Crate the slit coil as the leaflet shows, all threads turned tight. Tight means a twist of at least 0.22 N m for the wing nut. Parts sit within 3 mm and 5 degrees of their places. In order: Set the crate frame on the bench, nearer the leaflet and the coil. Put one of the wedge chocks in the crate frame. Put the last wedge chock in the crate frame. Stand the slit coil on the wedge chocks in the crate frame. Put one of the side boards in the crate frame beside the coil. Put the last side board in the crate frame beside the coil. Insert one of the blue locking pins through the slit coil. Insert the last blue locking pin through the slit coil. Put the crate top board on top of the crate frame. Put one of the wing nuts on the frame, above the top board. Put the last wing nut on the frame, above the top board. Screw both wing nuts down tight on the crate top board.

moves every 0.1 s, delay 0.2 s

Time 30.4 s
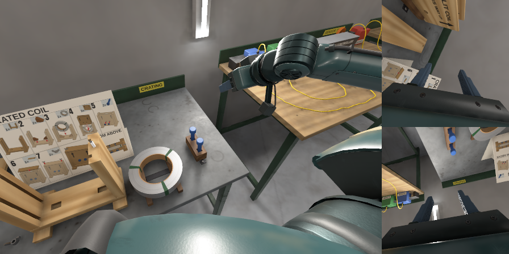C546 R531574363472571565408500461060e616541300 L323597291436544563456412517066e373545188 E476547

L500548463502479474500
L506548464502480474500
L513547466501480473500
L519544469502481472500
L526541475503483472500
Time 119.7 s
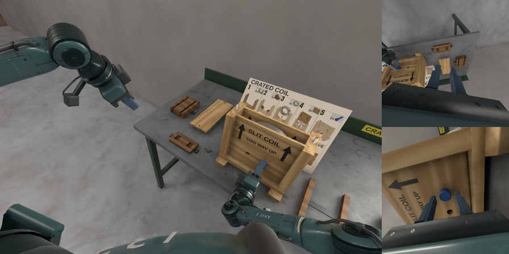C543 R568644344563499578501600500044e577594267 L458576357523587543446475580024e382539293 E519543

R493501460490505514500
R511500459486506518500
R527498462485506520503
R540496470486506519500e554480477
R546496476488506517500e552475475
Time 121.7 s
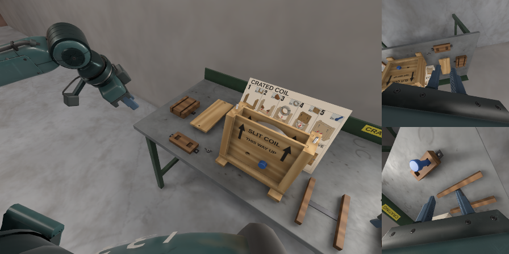C543 R646634296521596516412526460050e633552219 L458576357523587543446475580024e382539293 E519543

R541493486491503512500
R533494489492503510500
R523496493494502507500
R512498496
R504499498
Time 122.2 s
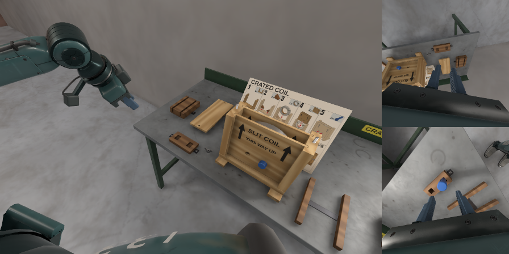C543 R665631289501600501407501463050e632553226 L458576357523587543446475580024e382539293 E519543

R501500499500500500500
hold
hold
hold
hold
R500509499
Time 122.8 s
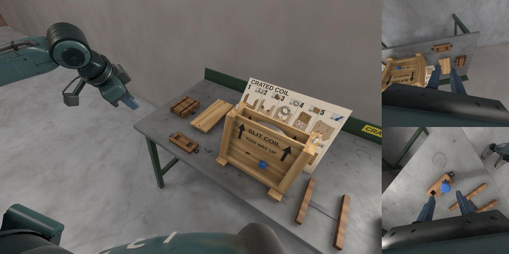C543 R666631289500600500407500463050e632553226 L458576357523587543446475580024e382539293 E519543

R500518498500500500496e499503505
R500524498
R501524499
R500521499
R500516500
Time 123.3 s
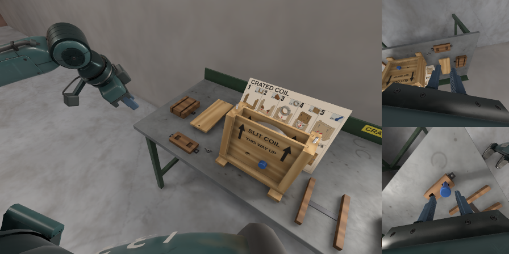C543 R666640288500600500407500463046e631556229 L458576357523587543446475580024e382539293 E519543

R500513500
R500511500
R499506501
R500502500
hold
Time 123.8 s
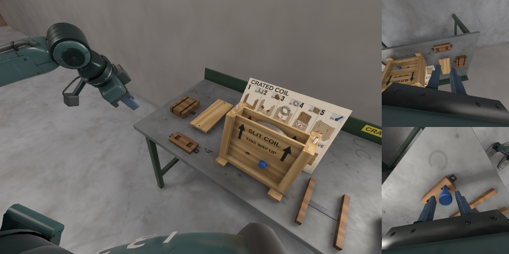C543 R666646288500600500407500463046e630560231 L458576357523587543446475580024e382539293 E519543

hold
R500500500500500499460
R500500500500500499460
R500500500500500500460
hold
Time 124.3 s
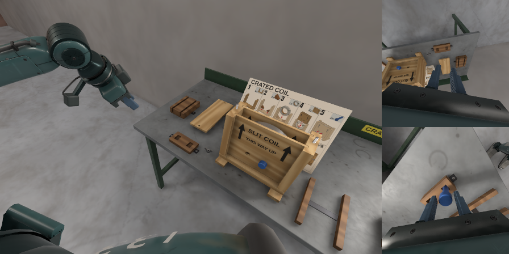C543 R666646288501600500407501463032e630559231 L458576357523587543446475580024e382539293 E519543

hold
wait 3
R500491500
R500481500
R500475500
R500475500
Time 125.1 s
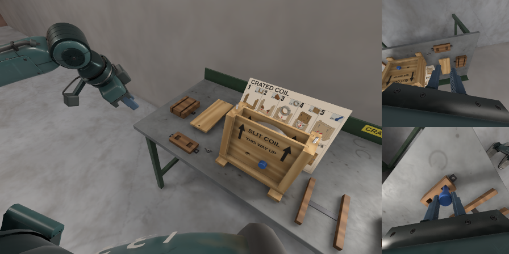C543 R666644288500600500407500463028e631558229 L458576357523587543446475580024e382539293 E519543

R497474501501499500500
R492475503503498499500
R479487507509494496500
R465500512515489493500
R454508515519485492500
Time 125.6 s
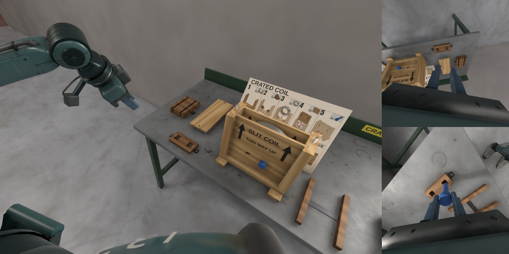C543 R664631289502600504408504461028e633552221 L458576357523587543446475580024e382539293 E519543

R449509517521484492500
R446508518521484492500
R445507518521484491500
R447506517521484492500
R449506516520484492500
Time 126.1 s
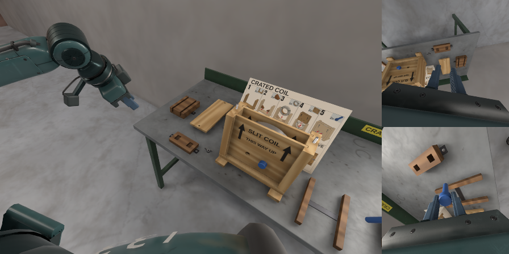C543 R639635298512591540424535445028e633551209 L458576357523587543446475580024e382539293 E519543

R455505514518486493500
R460503512516488494500
R470502509513491495500
R479501507509494496500
R489501504505497498500
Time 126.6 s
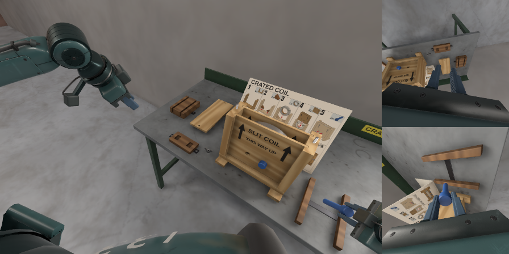C543 R615638305509571570446562443028e631559208 L458576357523587543446475580024e382539293 E519543

hold
hold
hold
hold
hold
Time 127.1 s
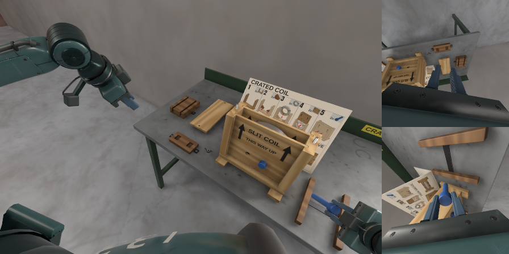C543 R611638306508567574450567445028e631561208 L458576357523587543446475580024e382539293 E519543

hold
R501500501
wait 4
B501502498
B501505495
B502507492
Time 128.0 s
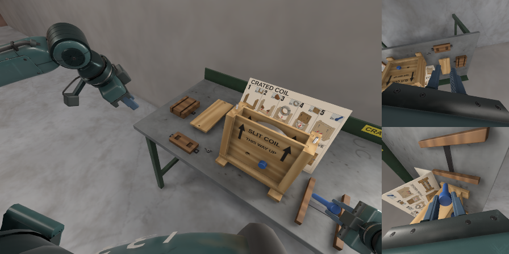C543 R611638307508566574450567446028e631561209 L458576357523587543446475580024e382539294 E519543

B502509490
B502512487
B503515485
B504517482
B504519480
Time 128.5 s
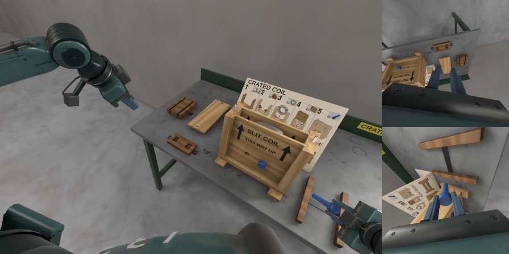C543 R611638307508566574450567445028e631561209 L458576357523587543446475580024e382539294 E519543

B504522477
B505524475
B505526473
B506528470
B506530468
